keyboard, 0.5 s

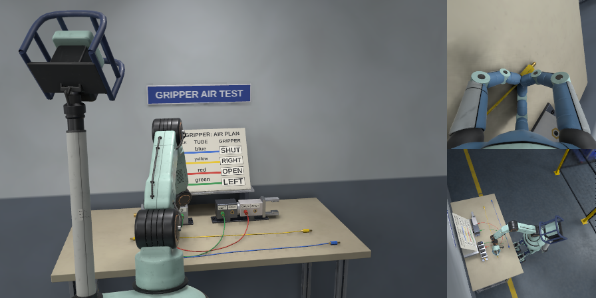R -344 796 1722, -67 74 -6, -46 -35 82, 1, tips 0 -10 133, 5 3 130, -8 6 133. Base. Camera 804, 0 24 97, 100 0 0

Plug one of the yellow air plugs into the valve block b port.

> d3 r23 w2 e6 x1 index 1 0 1
